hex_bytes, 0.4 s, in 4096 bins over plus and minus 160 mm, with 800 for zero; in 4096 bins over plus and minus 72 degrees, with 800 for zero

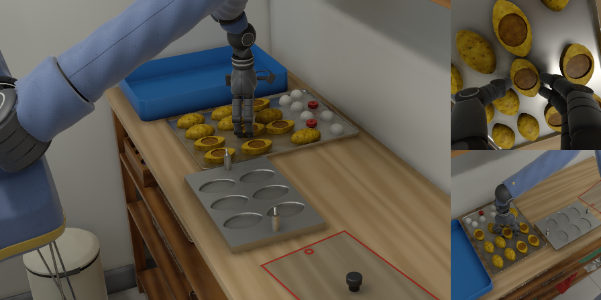R 2 928 1880, 0 100 0, -16 0 -99, 50, tips 0 -37 176, 15 35 178, -15 36 178. Base. Camera 958, -3 47 88, 100 6 0

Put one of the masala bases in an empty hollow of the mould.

81883064E800800800C5D8007F27FC8007EA7FA800800800800800800
